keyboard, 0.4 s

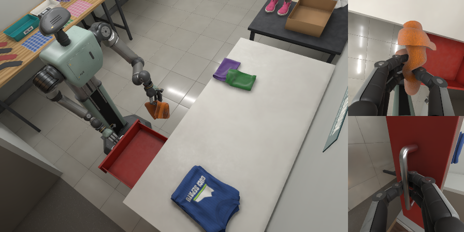R -666 1562 767, 66 55 -52, 45 -84 -30, 0, tips 0 -5 143, 23 -3 144, 0 6 148, -23 0 145. L -297 1273 926, 17 97 -18, -44 -9 -90, 11, tips 0 19 144, 23 -2 145, 0 -10 146, -23 -2 146. Base. Camera 2266, -12 84 53, 99 14 0

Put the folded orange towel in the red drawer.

R> a9 w6 L> x11
